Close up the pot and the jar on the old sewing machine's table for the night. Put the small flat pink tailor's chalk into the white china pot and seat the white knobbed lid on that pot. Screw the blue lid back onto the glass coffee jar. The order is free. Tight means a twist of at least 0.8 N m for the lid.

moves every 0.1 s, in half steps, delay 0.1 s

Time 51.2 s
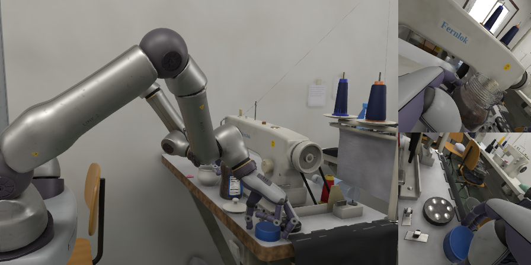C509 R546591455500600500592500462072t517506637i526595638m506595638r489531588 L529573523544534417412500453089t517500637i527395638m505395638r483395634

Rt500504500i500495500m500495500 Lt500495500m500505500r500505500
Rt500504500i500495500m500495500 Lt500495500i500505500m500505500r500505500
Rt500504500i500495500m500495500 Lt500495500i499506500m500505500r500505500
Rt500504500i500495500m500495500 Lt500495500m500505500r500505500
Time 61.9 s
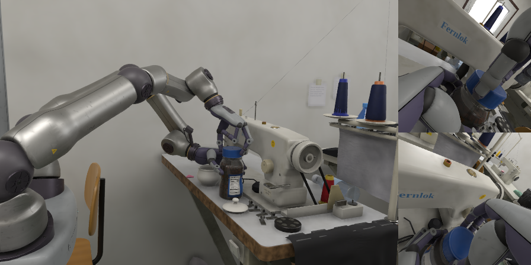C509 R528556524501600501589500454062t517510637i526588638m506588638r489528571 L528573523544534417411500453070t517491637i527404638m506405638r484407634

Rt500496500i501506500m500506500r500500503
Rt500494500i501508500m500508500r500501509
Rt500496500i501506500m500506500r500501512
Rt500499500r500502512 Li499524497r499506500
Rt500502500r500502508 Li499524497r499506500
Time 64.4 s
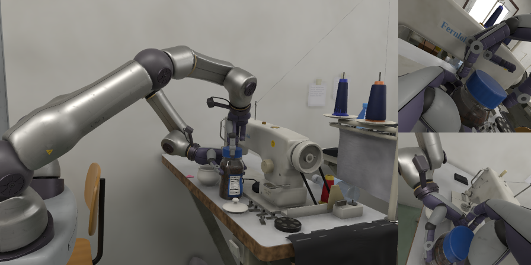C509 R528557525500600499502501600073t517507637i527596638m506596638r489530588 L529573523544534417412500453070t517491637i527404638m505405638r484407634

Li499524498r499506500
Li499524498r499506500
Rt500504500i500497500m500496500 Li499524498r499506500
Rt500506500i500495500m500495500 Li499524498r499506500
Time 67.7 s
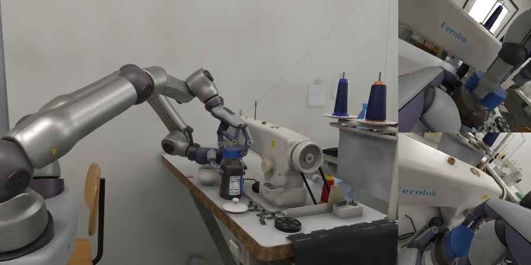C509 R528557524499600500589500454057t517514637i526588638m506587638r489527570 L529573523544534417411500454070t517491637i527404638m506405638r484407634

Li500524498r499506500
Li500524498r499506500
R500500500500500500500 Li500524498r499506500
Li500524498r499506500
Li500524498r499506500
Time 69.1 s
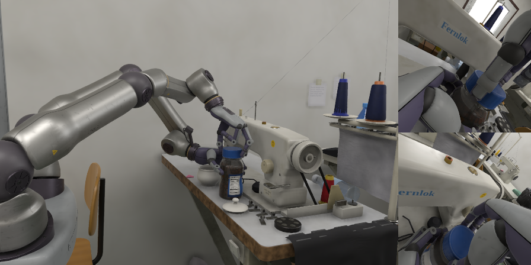C509 R528557524499600500588500453067t518509637i526593638m505592638r489527571 L528573523544534417412500453070t517491637i527404638m505405638r484407634

Ri500503500m500504500r500503512 Li500524497r499506500
Rt499500500r500502510 Li500524497r499506500
Rt500502500r500502508 Li500524498r499506500
R500498500 Li500524498r499505500
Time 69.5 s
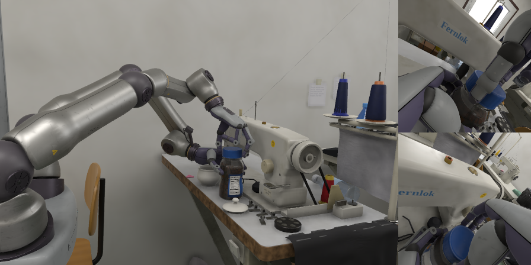C509 R528557524499600500588500453074t517505637i527596638m505596638r489529585 L529573523544534417412500453070t517491637i527404638m505405638r484407634

R502496499499492498500t500502500r500501503 Li500524498r499505499
R502498499499474498500r500501502 Li500524498r499505499
R500500500500454500500 Li500524498r499505499
R500500500501430502500 Li500524498r499506500
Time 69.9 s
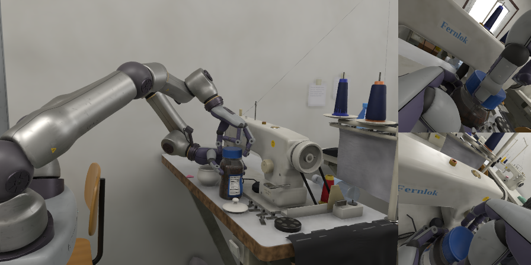C509 R529556524500600499596499471072t517507637i527596638m506596638r489531588 L528573523544534417412500453070t517491637i527404638m506405638r484407634

R500500500501414502500 Li500524498r499506500
R497500499501410502500 Li500524498r499506500
R496500502503412501500 Li500524498r499506500
R500498500503420501500 Li500524498r499506500
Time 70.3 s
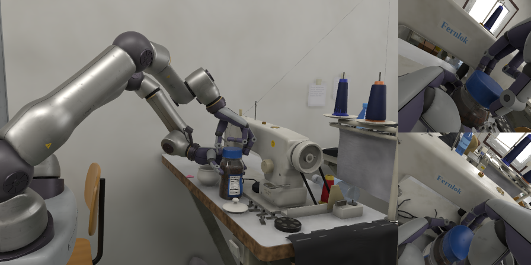C509 R528557524500600499594500535072t517507637i527596638m506596638r489531588 L528573523544534417412500453070t517491637i527404638m505405638r484407634

R502498499501426502500 Li500524498r499506500
R503498501503438501500 Li500524498r499505500
R501498502503454501500 Li500524498r499505500
R500500500500472500500 Li500524498r499505500
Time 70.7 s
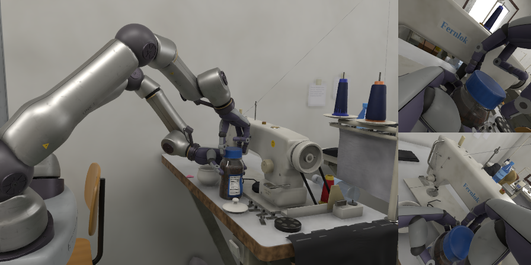C509 R528556524500600499568500574072t517507637i527596638m505596638r489531588 L528573523544534417412500453070t517491637i527404638m506405638r484407634

Li500524498r499505499
R500500500500498500500 Li500524498r499505499
Rm500499500 Li500524498r498506500
Rt500504500i500496500m500495500 Li500524498r499506500
Li500524498r499506500
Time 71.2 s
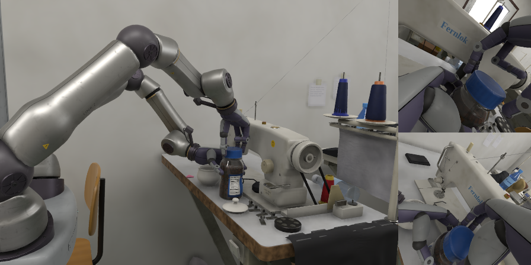C509 R528556524500600499564500577072t517507637i527596638m506596638r489531588 L529573523544534417412500453070t517491637i527404638m506405638r484407634

Rt500504500i500496500m500495500 Li500524498r498505500
Rt500504500i500496500m500494500 Li500524498r498505500
Ri500496500m500494500 Li500524498r498505500
Rt500504500i500496500m500499500 Li500524498r498506500
Rt500502500i500499500m500498499 Li500524498r498506500
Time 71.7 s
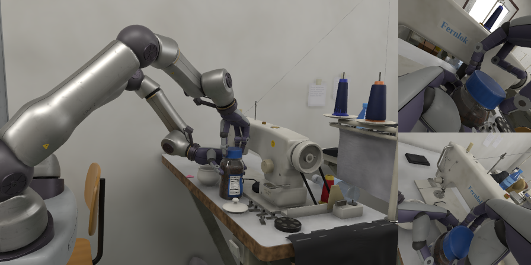C509 R528556524500600499564500577059t517513637i526590638m506589638r489531588 L529573523544534417412500453070t517491637i527404638m506405638r484407634

Rt501518498i499492499m500490497r500499497 Li500524498r498505499
Rt502532494i499484498m500482495r500498495 Li500524498r498505499
Rt503539491i498480497m500478494 Li500524498r498505499
R500500500500516500500m500479494r500499495 Li500524498r498506500
R500500500500536500500t503539489i498478496m500477493r500499495 Li500524498r498506500
R500500500500542500500r500499495 Li500524498r498506500
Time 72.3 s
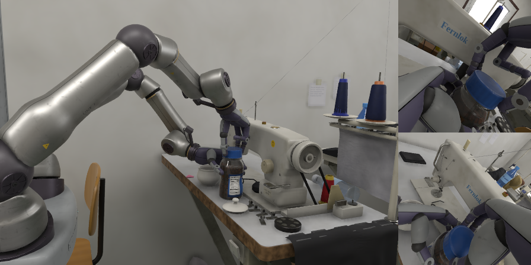C509 R528556524500600499573500568057t517515637i526589638m506588638r489529581 L528573523544534417411500453070t517491637i527404638m506405638r484407634

R502500499500540500500r500499495 Li500524498r498506500
R502500499500540500500r500499495 Li500524498r498506500
R501500497500540500500r500499495 Li500524498r498506500
R501500497500540500500t509540490r500500495 Li500524498r498506500
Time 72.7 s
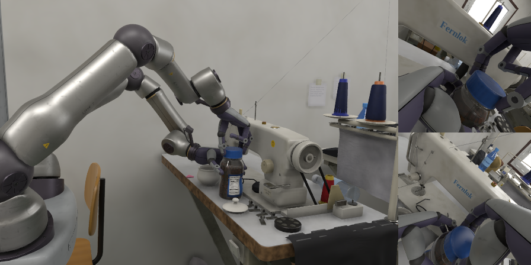C509 R528556524500600500590500544056t511515636i526587638m505588638r489527575 L528573523543534416411500454070t517491637i527404638m505405638r484407634

R501500497497540499500 Li500524498r498506500
R502502499497540499500t513540490i498481497r500501497 Li500524498r498506500
R501502497500540500500 Li500524498r498506500
R501502497500536500500t517541490m500477493 Li500524498r498506500
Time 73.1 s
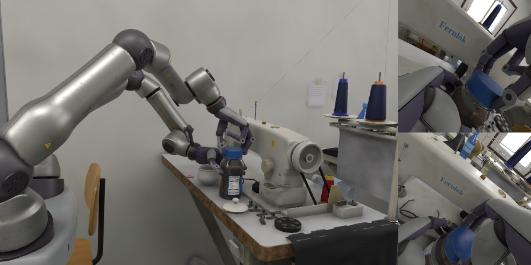C509 R528556524501600500599499516056t506515636i526586638m506588638r489528571 L528573523542534416410500456070t516490637i527404638m506404638r484406634

R501502497498526501500t519541490 Li500524498r498506499
R501502497498520501500t521541490 Li500525498r498506499
R500500500500498500500 L500500500500500500500i500525498r498506499
Rt523541489 Lt504460492i500525498r498506500
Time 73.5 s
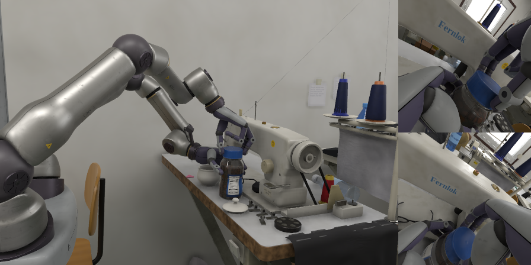C509 R528556525501600500599499513056t508515636i526586638m505588638r489528571 L528573523539535415409500458070t515490636i527403638m505404638r484405634

Li500525497r498506500
Li500525497r498506500
Rt520542488m499478493 Lt505460492i500525497r498506500
Rt515532494i498486498m499483496 Lt504470496i500519499m500511499r499505500
Rt505511500i499495500m500494499 Lt501490499i500506500m500504499r499502500
Rt500499500i500501500m500501500 Lt500501500i500499500m500499500r500499500
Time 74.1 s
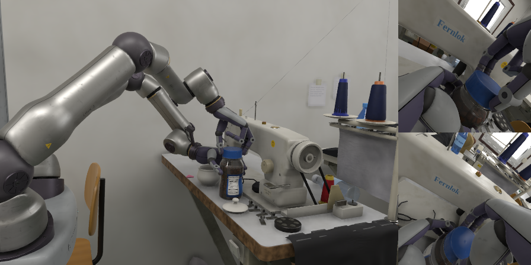C509 R528556524501600500599499514057t511514636i526587638m505587638r489528571 L528573523538535414409500459071t515490636i527403638m505403639r484405634

Rt500499500i500501500m500501500 Lt500501500i500499500m500499500r500499500
Rt501499500i500502500m500502500 Lt500501500i500498500m500498500r500498500
Rt501499500i500502500m500503500 Lt500501500i500498500m500498500r500497500
Rt502495500i501506500m500506500r500500503 Lt500506500i501495500m500494500r499494500
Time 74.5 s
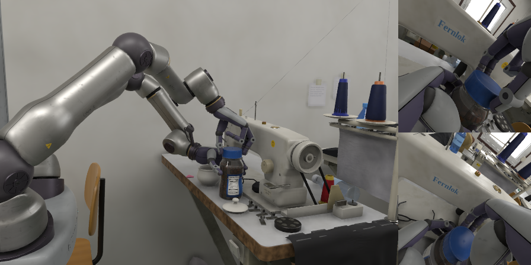C509 R529556524500600500599500512061t510511636i526589638m505589638r489528571 L528573523540535415410500457076t515493636i527401638m505401638r484403634

Rt504490500i501511500m500511500r500501509 Lt501514500i501490500m500490500r499490500
Rt505490500i501511500m500511500r500501512 Lt502512500
Rt504495500i501506500m500506500r500502512 Lt501506500i500496500m500496499r500496500
Rt503500500i500501500m500501500r500502508 Lt501502500i500498500m500498499r500497500
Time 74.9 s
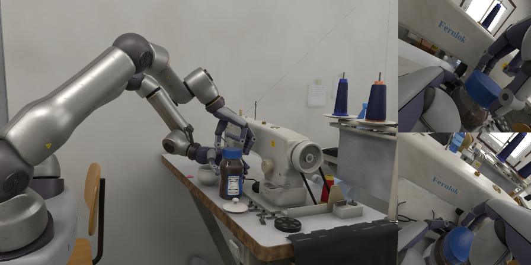C509 R528556524500600500599500512082t514502637i527600638m505600638r489529581 L528573523541535416410500456098t516505636i528391638m506392638r483393634

R499492498r500501505 L500498504t500505500i500495500m500494500r499493500
R499480492 L496492510i500496500
R498462479r500500502 L488484524498496501500m500496500
R495450461500498500500 L482474536499494503500
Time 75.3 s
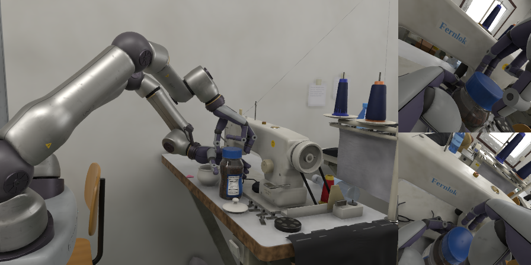C509 R528553523500600500599500512081t516503637i527600638m505600638r489530587 L528572524541534416410500456106t516510636i528387638m506387638r483387634

R490448428499494503500 L472452546499496503500
R488452399498490505500 L463432552
R487462386498486510500 L471428549500502500500
R486474382498484512500 L484434539501504497500
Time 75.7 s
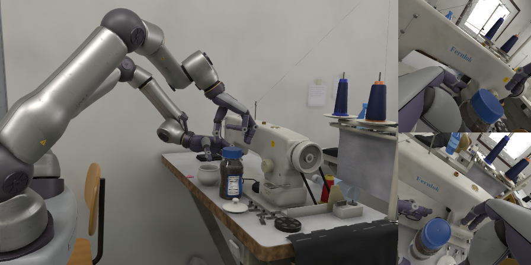C509 R526542506498600499598502518081t516503637i527600638m505600638r489530588 L521560535543534417412499453106t516511636i528387638m505386638r483386634

R487480380498480512500 L493450529501504497500
R485482381500478511500 L497470519502504499500
R484484379503478507500 L499486509
R483486377505478507500
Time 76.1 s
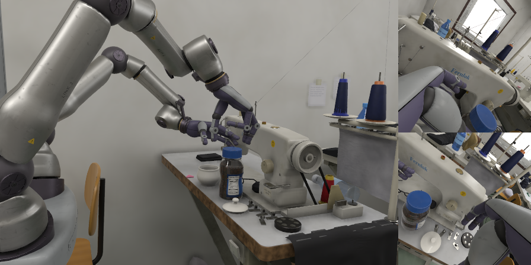C509 R522538476491600499593509535081t516503637i527600638m506600638r489530588 L519550541541535416410500456106t516511636i528387638m505386638r483386634

R485488376506478504500
R484488379506480500500
R482488380505482496500
R482488380503486492500
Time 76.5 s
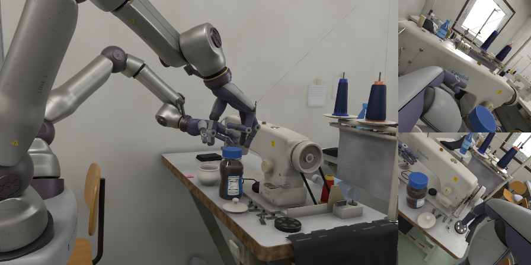C509 R518535452490600502588508548081t516503637i527600638m505600638r489530588 L519550541541535416410500456106t516511636i528387638m505386638r483386634

R482486380501490491500
R484484383498494490500
R485484396496500491500
R487484412495502493500
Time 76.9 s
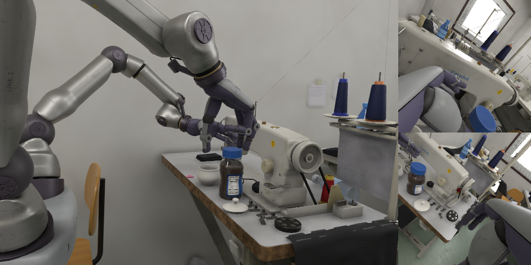C509 R514532424499600502585500553081t516503637i527600638m505600638r489530588 L519550541541535416410500456106t516511636i528387638m506386638r483386634

R491486437495502498500
R495492461
R499496481
hold
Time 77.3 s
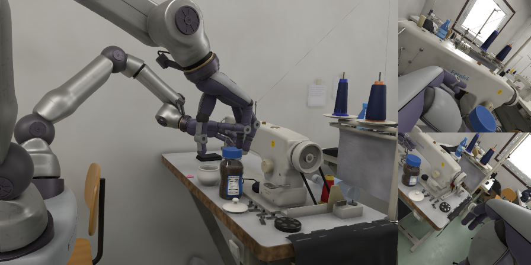C509 R513530414500600501585500552081t516503637i527600638m506600638r489530588 L519550541541535416410500456106t516511636i528387638m505386638r483386634

hold
hold
Lm500501500
Lt501501500m500514501r501507501
Li500499500m500546492r503536499
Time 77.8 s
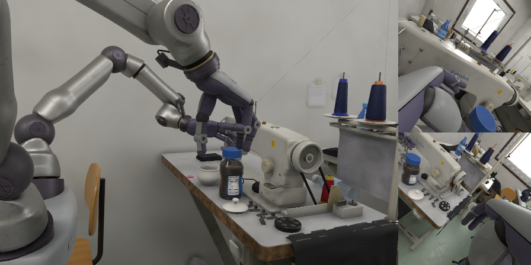C509 R513530414500600500585500552081t516503637i527600638m506600638r489530588 L519550541541535416410500456106t516511636i528387638m505387638r483387634

Lt500502500m500561479r505565481
Lm500558464r505569461
Lm500533472r503545462
Lm500514484
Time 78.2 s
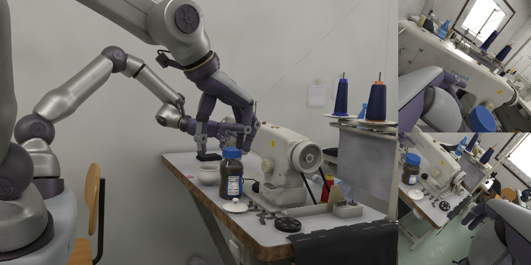C509 R513530414500600500585500552081t516503637i527600638m505600638r489530588 L519550541541535416410500456076t516513635i528386638m505454613r488457610

Lm500506491r500506490
Lr500504491
L499502503502502499500t500491501i499505500
L494506507507504495500t500485501i499511500
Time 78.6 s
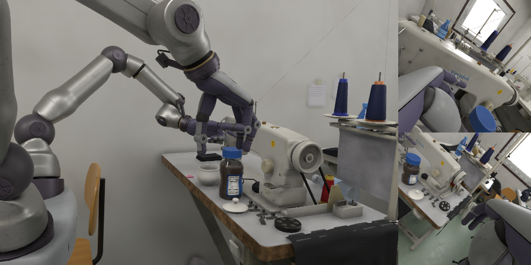C509 R513530414500600500585500552081t516503637i527600638m506600638r489530588 L519550541541535416410500456071t516512635i528386638m506463600r489469591

L490512513514510492500t500484501i499513500
L484518520521518489500t501488499i499512500
L480522526528526488500t501490494i499513492
L477524529533532486500t501487485i499513485
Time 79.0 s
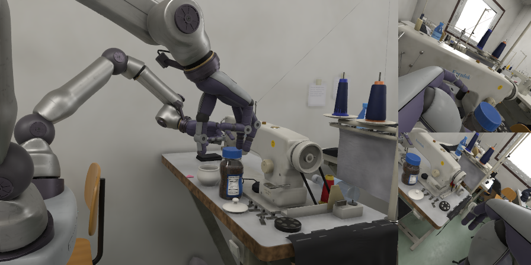C509 R513530414500600500585500552081t516503637i527600638m506600638r489530588 L516554544535543417406511467045t517494636i527401638m505464599r489470588

L477524529535536485500t500487481i499513477
L476524530533538486500t500490485i500511483
L476526532533538486500t499500499i500502500m500500499
L476528532535538485500t500492496i499509495m500501496r500501497
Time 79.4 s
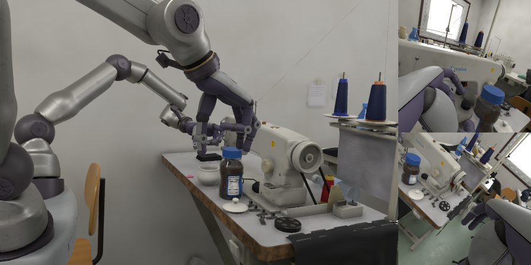C509 R513530414500600500585500552081t516503637i527600638m505600638r489530588 L510561552517563425404528502022t517479618i526418617m505464599r489470588

L475528528536536487500t500497497i500502497m500500499r500499500
L475526528536536487500t500499496i500501494m500500501r500500501
L475528528535538485500t500501499i500500499
L476528530533538486500t500500499i500501500
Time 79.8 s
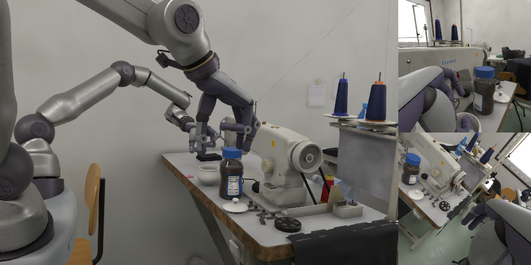C509 R513530414500600500585500552081t516503637i527600638m505600638r489530588 L504567559507579439412533533018t517476616i526420614m505464598r489469588

L476528530534538488500i500501500
L475526528534538488500
L477526527531540487500
L477530527530542490500
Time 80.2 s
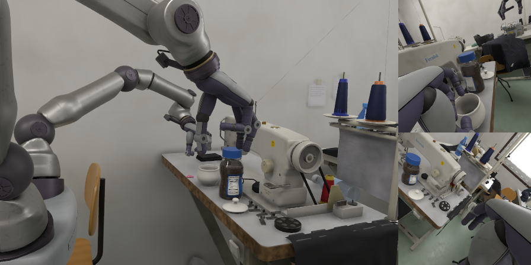C509 R513530414500600500585500552081t516503637i527600638m505600638r489530588 L499574566501592460429529565016t517475615i526422614m505464599r489470589

L478532526533542491500
L480534526533540491500
L487536525532536493500
L491538525529532497500
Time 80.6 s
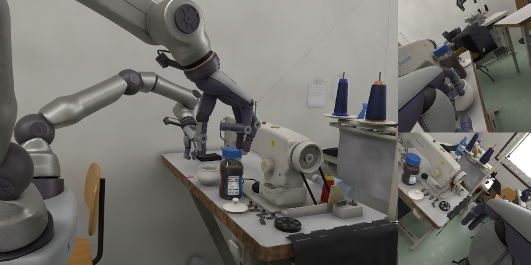C509 R513530414500600500585500552081t516503637i527600638m506600638r489530588 L494581573500599483455515588017t517475615i526422614m506464599r489470589

L495536519523526499500
L498528512517516499500
L499518507510508498500
L499508503504504498500
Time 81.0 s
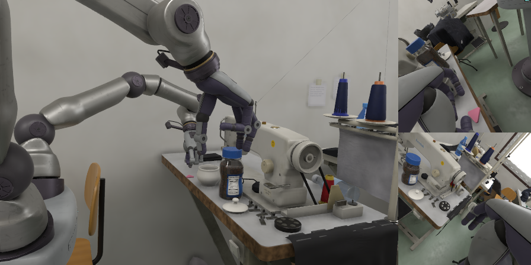C509 R513530414500600500585500552081t516503637i527600638m505600638r489530588 L493588578500600499471501596017t517475615i526422614m505464599r489470589

hold
hold
hold
L500502500
L503506501
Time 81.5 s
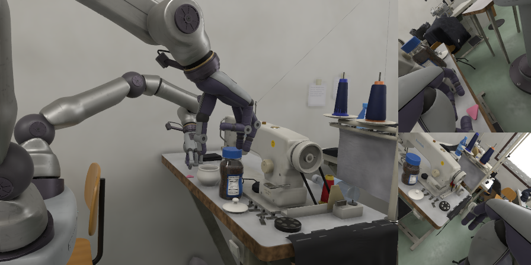C509 R513530414500600500585500552081t516503637i527600638m505600638r489530588 L493589578501600500472500596017t517475615i526422614m506464599r489470589

L503510501
L503512501501500502500
L503512501
L502510499
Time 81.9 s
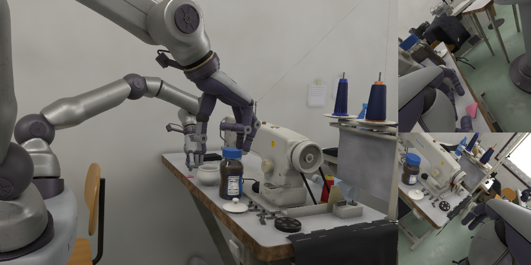C509 R513530414500600500585500552081t516503637i527600638m505600638r489530588 L494591578500600500472500596017t517475615i526422614m506464599r489470589

L503510501
L503512501
L503512501500498500500
L502510499
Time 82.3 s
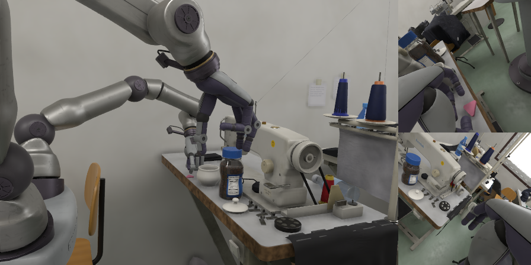C509 R513530414500600500585500552081t516503637i527600638m505600638r489530588 L495594578500600500471500596017t517475615i526422614m506464599r489470589

L500510500
L500510500
L500512500
L500512500
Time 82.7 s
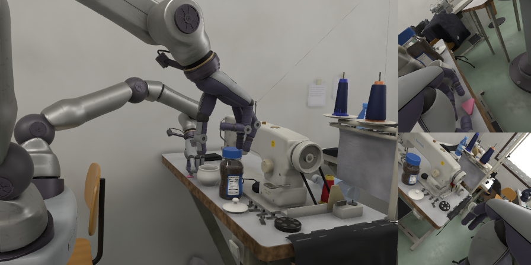C509 R513530414500600500585500552081t516503637i527600638m506600638r489530588 L495596578500600500471500596017t517475615i526422614m505464599r489470589

L500512500
L500510500
L500510500
L500512500
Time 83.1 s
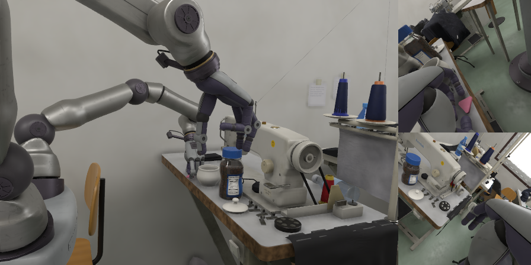C509 R513530414500600500585500552081t516503637i527600638m505600638r489530588 L494598578500600500471500596016t517475614i526422614m505464599r489470589

L500500500
hold
hold
hold
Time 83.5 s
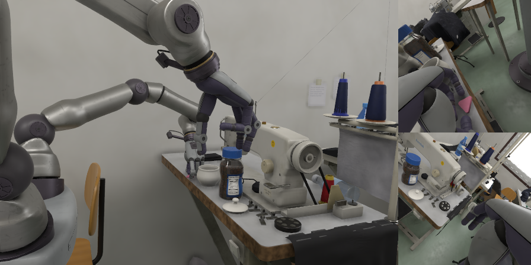C509 R513530414500600500585500552081t516503637i527600638m506600638r489530588 L494598578500600500471500596016t517475615i526422614m505464599r489470589

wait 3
L500502500t499501500
L500504500t500498499i500503500
Lt500496498i500505500
hold
Lt500495499i500505500
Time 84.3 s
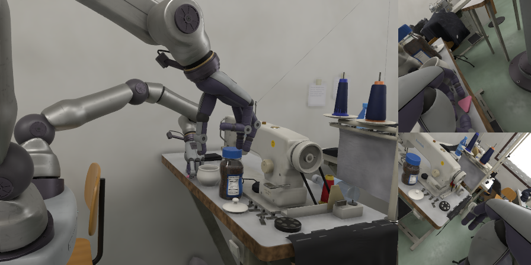C509 R513530414500600500585500552081t516503637i527600638m506600638r489530588 L494599578500600500471500596011t517472613i525426614m506464599r489470589

L500502500t500495500i500504501
Li500504500
L500502500i500504500
Lt500501499i500501499m500500499r500500499
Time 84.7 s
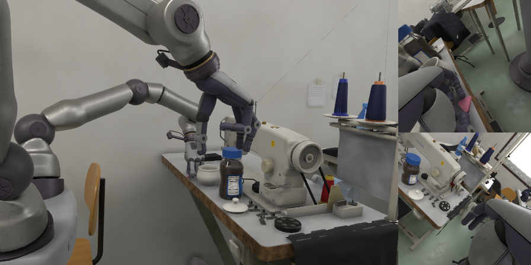C509 R513530414500600500585500552081t516503637i527600638m505600638r489530588 L494599578500600500471500596006t517469613i525429614m505464599r489470589

L500504500t500499498i500503498m500501496r500501496
Lt501496498i500505497m500502495r500502495
L500504500m500502495r500501495
L500504500t501494498i500506498m500502495r500501495
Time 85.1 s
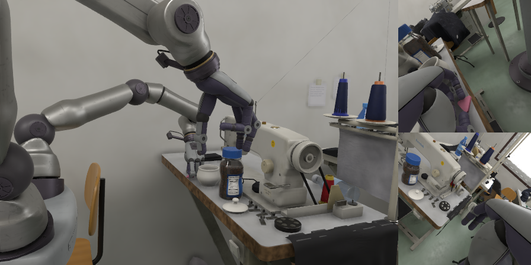C509 R513530414500600500585500552081t516503637i527600638m505600638r489530588 L495599578500600500471500596005t517469612i525430613m506466594r489471584

Lm500502495r500501495
Lm500502495r500501495
Lm500502495r500501495
Lt500495498m500501495r500501495
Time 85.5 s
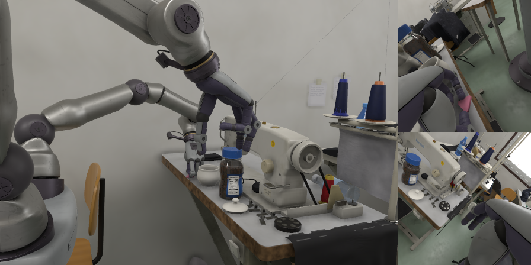C509 R513530414500600500585500552081t516503637i527600638m506600638r489530588 L495599578500600500471500596003t517468613i525431613m505468588r489472578

Lm500501495r500501495
Lm500501495r500500495
hold
L500500500m500500497r500499497
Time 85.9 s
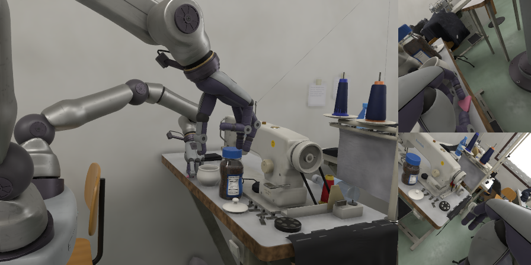C509 R513530414500600500585500552081t516503637i527600638m506600638r489530588 L494599578500600500471500596002t517468613i525431613m505469582r489473572

hold
L501500497i500505499m500499498
L502492495
L504480494
